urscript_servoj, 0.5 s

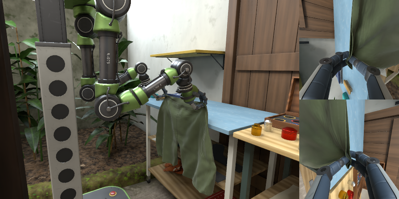R joints 13 -11 132 7 -102 -19, 502 -262 896, 86 12 -49, 49 7 87, 0, tips 0 -7 146, 12 6 147, -12 4 147. L joints -25 -8 129 -6 -102 15, 503 75 895, 86 -12 -49, -49 7 -87, 0, tips 0 6 147, 12 -6 148, -12 -7 148. Torso joints 555. Base. Camera -159 -897 1073, 49 86 -18, 87 -49 0
servoj([0.2334, -0.1924, 2.3012, 0.1296, -1.7785, -0.3248]) # right
rq_move(255) # right
set_thumb([0.000, -0.007, 0.146]) # right
set_index([0.012, 0.006, 0.147]) # right
set_middle([-0.012, 0.004, 0.147]) # right
servoj([-0.4301, -0.1366, 2.2500, -0.0994, -1.7744, 0.2553]) # left
rq_move(255) # left
set_thumb([0.000, 0.006, 0.147]) # left
set_index([0.012, -0.006, 0.148]) # left
set_middle([-0.012, -0.007, 0.148]) # left
set_torso([0.555])
set_base([0.000, 0.000, 0.0000])

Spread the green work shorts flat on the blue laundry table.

servoj([0.2348, -0.1912, 2.3002, 0.1305, -1.7785, -0.3258]) # right
set_thumb([0.000, 0.020, 0.130]) # right
set_index([0.012, -0.015, 0.136]) # right
set_middle([-0.012, -0.018, 0.136]) # right
servoj([-0.4293, -0.1357, 2.2492, -0.0995, -1.7740, 0.2543]) # left
set_thumb([0.000, -0.023, 0.128]) # left
set_index([0.012, 0.016, 0.136]) # left
set_middle([-0.012, 0.015, 0.135]) # left
set_base([0.118, -0.001, 0.0001])
